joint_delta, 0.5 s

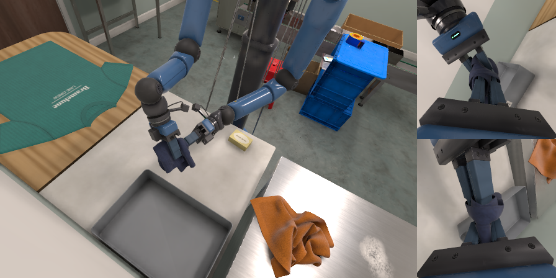R joints -13 28 78 26 -90 32, 619 7 183, 14 48 -86, 23 83 50, 21. L joints -27 -4 88 -119 -13 -131, 582 11 188, 96 -27 0, -9 -32 -94, 13. Torso joints 762. Base. Camera 932 242 800, -56 -22 -80, -50 86 11

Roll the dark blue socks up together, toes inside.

R498498503498496502492 L498479524503500495501 B500500500
